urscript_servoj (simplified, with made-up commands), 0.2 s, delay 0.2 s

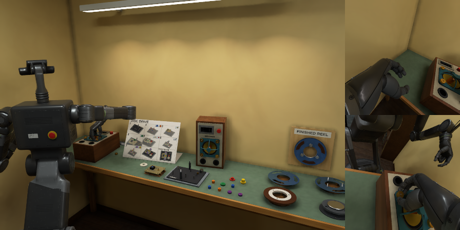R joints 75 46 -85 87 116 -77 -84, 422 -175 151, 1 0 -100, -49 87 0, 13, tips 15 35 124, 25 63 125, 6 63 125, -10 40 63, -21 39 58. L joints 5 24 -9 138 25 -79 67, 404 130 221, 25 -66 -71, -94 -35 0, 29, tips 15 -25 124, 24 -68 125, 6 -69 126, -10 -40 66, -21 -39 60. Torso joints 370. Base. Camera -1505 -610 836, 96 -7 -26, -8 -100 -2
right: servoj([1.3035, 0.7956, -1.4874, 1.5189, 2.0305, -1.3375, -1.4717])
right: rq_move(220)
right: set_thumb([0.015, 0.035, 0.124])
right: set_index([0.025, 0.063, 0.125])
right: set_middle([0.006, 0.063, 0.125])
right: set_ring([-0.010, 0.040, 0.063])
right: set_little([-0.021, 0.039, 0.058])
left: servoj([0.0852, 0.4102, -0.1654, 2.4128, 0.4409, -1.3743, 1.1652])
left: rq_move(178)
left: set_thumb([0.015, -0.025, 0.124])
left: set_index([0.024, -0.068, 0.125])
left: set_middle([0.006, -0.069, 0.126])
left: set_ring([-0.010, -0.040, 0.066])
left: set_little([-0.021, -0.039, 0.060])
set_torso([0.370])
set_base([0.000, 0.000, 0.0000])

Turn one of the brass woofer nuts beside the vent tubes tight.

right: servoj([1.2782, 0.8866, -1.4758, 1.6338, 1.9749, -1.1509, -1.2003])
right: rq_move(255)
right: set_thumb([0.019, 0.065, 0.109])
right: set_index([0.021, 0.044, 0.118])
right: set_middle([0.006, 0.046, 0.117])
right: set_ring([-0.010, 0.040, 0.059])
right: set_little([-0.020, 0.039, 0.054])
left: servoj([0.0859, 0.4104, -0.1654, 2.4118, 0.4414, -1.3742, 1.1651])
left: rq_move(177)
left: set_thumb([0.015, -0.024, 0.124])
set_base([0.000, 0.000, -0.0001])
